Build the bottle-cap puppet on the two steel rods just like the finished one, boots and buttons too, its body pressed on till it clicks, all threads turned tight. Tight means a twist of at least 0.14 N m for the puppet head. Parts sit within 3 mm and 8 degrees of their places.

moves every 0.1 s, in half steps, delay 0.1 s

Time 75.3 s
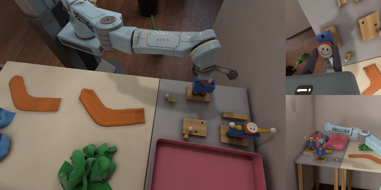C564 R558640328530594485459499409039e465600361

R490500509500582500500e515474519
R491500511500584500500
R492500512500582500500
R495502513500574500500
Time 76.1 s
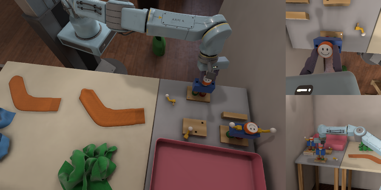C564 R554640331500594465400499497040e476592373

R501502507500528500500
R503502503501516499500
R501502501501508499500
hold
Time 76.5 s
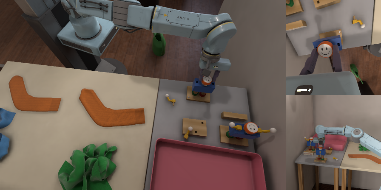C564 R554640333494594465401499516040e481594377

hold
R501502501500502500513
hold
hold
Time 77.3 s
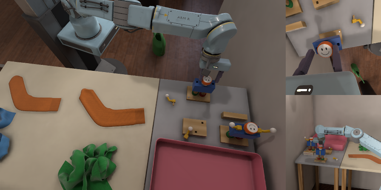C564 R554640333493593465402499518053e481594377

R499464493496500496500
R502476463488500490500
R501494424477498483500e477504472
R498506391468494480500
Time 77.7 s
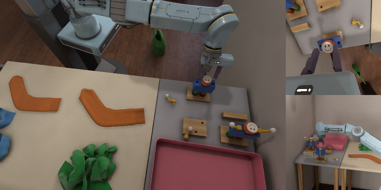C564 R554633331497592461402504518032e479590377

R497508372461486478500
R496500368456478478500
R495494364453470478500
R490492371450460481500
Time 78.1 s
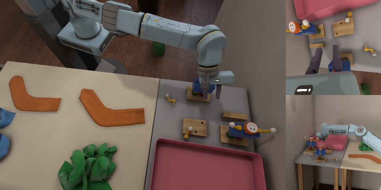C564 R554634305515578439403523505030e471592368

R489494391451450488500e429512446
R488496410451442494500e429518446
R484510438457438501500e422522450
R476522465463434507500e422524450
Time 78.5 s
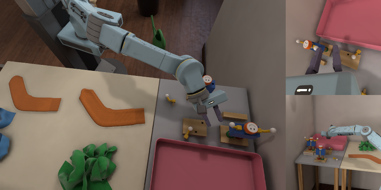C564 R552632281545550426411526463030e458595357

R474528483470438509500
R476532500481452509500
R477534513488460508500
R475534514491464508500
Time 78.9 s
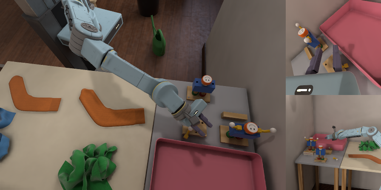C564 R547638277572540443435509425030e444598350

R471534513492466510500e505472509
R467538520492462512500e496482504
R452554530495456515500e483492496
R450554532498460515500e478498493
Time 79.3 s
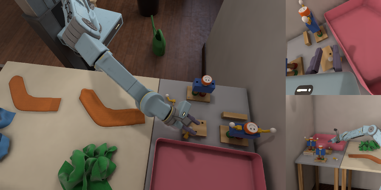C564 R540646280582542461458499409030e443593350

R461540525499470511500
R477524516501482507500
R490512507
R500502503500498500500
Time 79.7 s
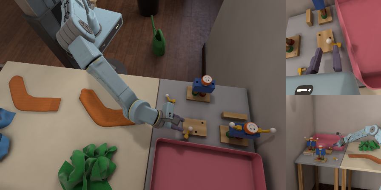C564 R531655285585549480479496402030e439593349

hold
R500500500
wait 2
R513510496501498501500
R526520493
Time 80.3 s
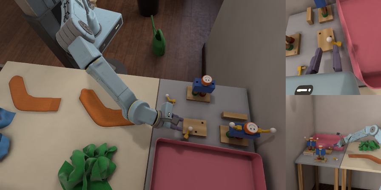C564 R531655285585549481480496402030e439594349

R533526492501498501500
R531520493
R530518497
R526516498
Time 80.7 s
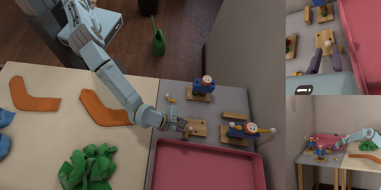C564 R538660284585550483482496402030e446601350

R518510502
R513508505
hold
hold
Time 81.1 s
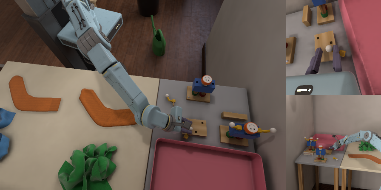C564 R542662284585550482482496402030e450605351

R500500500500500500470
hold
hold
hold
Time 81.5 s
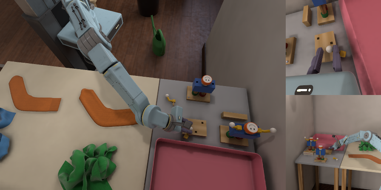C564 R542662284585550482482496402022e451605351

hold
hold
hold
hold
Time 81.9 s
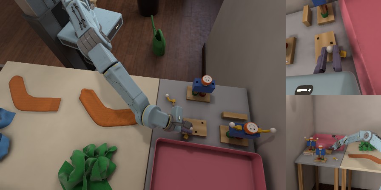C564 R542662284585550482482496402016e451605351

R500478500
R503454500500502500500
R517440498499508499500
R536434497493514495500
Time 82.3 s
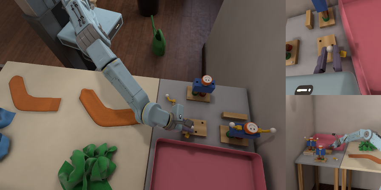C564 R543656284584550481480496402016e451602351

R560426497489524491500
R577414498488532487500
R586410505488540484500
R580408513489546483500
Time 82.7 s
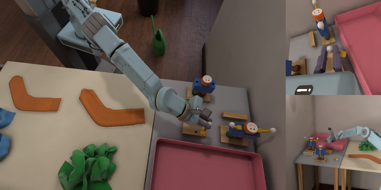C564 R556639284582541461461491408016e457595357

R571422527495548486500e555476548
R561436537501550489500e568476562
R552456550505550490500e573480571
R539480567509552495500e570486574
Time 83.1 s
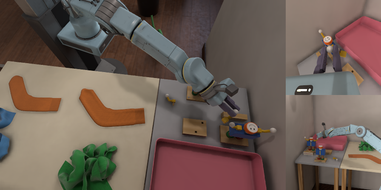C564 R571623290567532433431495428016e469590368

R532500582513554499500
R520524599518552508500
R508544607521548514500
R501546602518538516500
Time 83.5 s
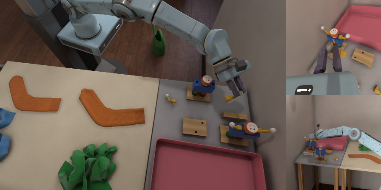C564 R577624309538541417409500458016e483588383

R497544592515530519500
R491532565509522516500
R495522542507514510500
R498512524
